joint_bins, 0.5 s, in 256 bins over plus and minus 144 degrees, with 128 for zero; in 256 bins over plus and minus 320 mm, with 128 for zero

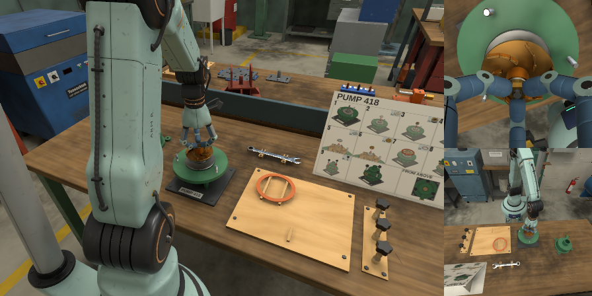R joints -15 8 119 -3 45 162, 371 105 147, 0 0 -100, -81 -58 0, 13, tips 0 -16 132, 12 7 133, -13 7 133. Torso joints 273. Base. Camera -199 -261 653, 71 35 -61, 43 -90 -2

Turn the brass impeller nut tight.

128 128 128 128 128 84 47 128 126 128 131 130 128 125 130 128 128 128 128 128
